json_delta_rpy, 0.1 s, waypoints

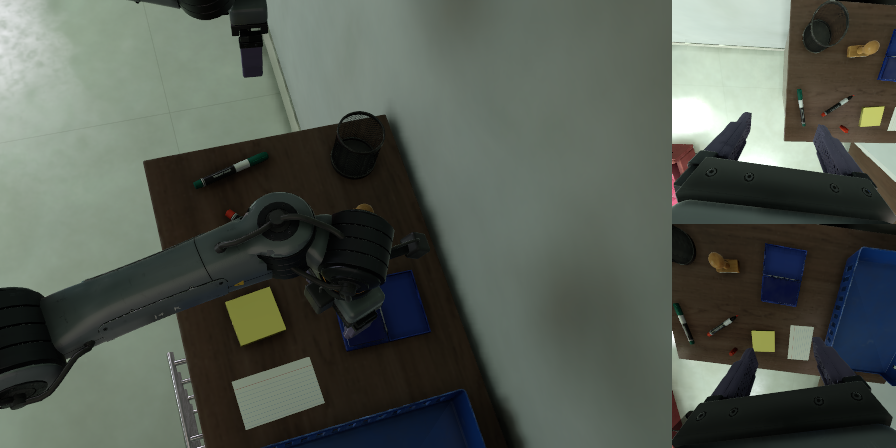R 538 -220 233, 4 4 -100, 30 -95 -2, 77. L 522 184 256, 5 -3 -100, -14 -99 3, 87. Camera 354 -448 1106, 22 35 -91, 95 -28 13

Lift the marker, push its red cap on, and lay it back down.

{"right": {"position": {"x": -13.9, "y": 13.0, "z": -13.0}, "rotation": {"roll": -1.9, "pitch": -3.9, "yaw": 12.6}, "grip": 0.49}, "left": {"position": {"x": 2.6, "y": -4.3, "z": -17.0}, "rotation": {"roll": 2.5, "pitch": -0.9, "yaw": -2.0}, "grip": 0.50}}
